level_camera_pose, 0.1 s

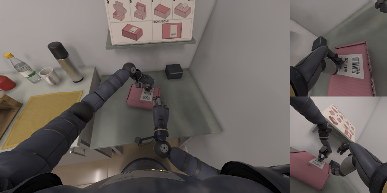R 54 506 309, -2 53 85, 3 -85 53, 63, tips 15 8 125, 24 85 126, 6 85 125, -10 40 66, -21 39 60. L 20 578 477, 0 100 0, -95 0 -32, 0, tips 14 -41 122, 25 -48 125, 4 -48 124, -10 -42 60, -21 -40 54. Base. Head -3 54. Camera 671, 0 81 59, 100 0 0
R514626327498553585503415553063t500500500i500500500m500500500r500500500l500500500 L505644369500600500405500468000t500500500i500500500m500500500r500500500l500500500 B500500500 E500500

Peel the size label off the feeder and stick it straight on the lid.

R514627328498553585503415553063t501500500 L504642369500600500405500468000t499499500i501497501m500498502 E499500
